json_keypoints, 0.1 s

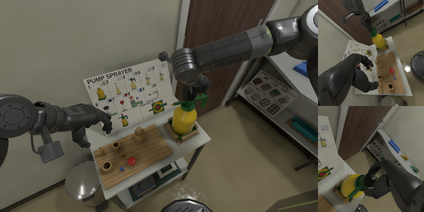R 483 -156 259, -1 0 -100, 26 -96 0, 50, tips 14 15 124, 24 79 126, 6 79 126, -10 42 57, -22 41 52. L 437 223 301, -1 -1 -100, -35 94 0, 49, tips 15 -15 124, 24 -79 125, 6 -79 126, -10 -40 66, -22 -39 60. Base. Camera 165 182 703, 55 -33 -76, -48 -88 3
{"right": {"points": [483.5, -156.1, 378.6, 473.6, -122.2, 258.8, 492.0, -189.3, 258.5], "thumb": [14.4, 14.6, 124.4], "index": [24.1, 79.0, 125.6], "middle": [6.2, 79.4, 125.5], "ring": [-9.9, 42.3, 56.9], "little": [-21.9, 40.9, 51.7]}, "left": {"points": [438.0, 224.0, 421.2, 425.0, 255.3, 301.1, 449.4, 191.1, 301.3], "thumb": [15.0, -15.2, 124.5], "index": [23.5, -78.8, 125.4], "middle": [6.5, -78.8, 125.5], "ring": [-10.1, -40.0, 66.3], "little": [-21.7, -39.0, 60.0]}, "base": [0.0, 0.0, 0.000]}

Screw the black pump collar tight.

{"right": {"points": [482.6, -156.9, 379.4, 456.6, -131.0, 259.5, 507.3, -183.1, 259.3], "thumb": [14.5, 12.6, 124.3], "index": [24.0, 80.5, 125.6], "middle": [6.2, 81.0, 125.5], "ring": [-9.9, 40.3, 61.2], "little": [-21.3, 40.0, 55.5]}, "left": {"points": [437.2, 223.0, 421.8, 424.4, 254.4, 301.7, 448.7, 190.3, 301.9], "thumb": [15.1, -15.1, 124.5], "index": [23.5, -78.6, 125.3], "middle": [6.5, -78.6, 125.0], "ring": [-10.3, -40.0, 65.7], "little": [-21.4, -39.0, 60.1]}, "base": [-0.1, 0.0, 0.000]}
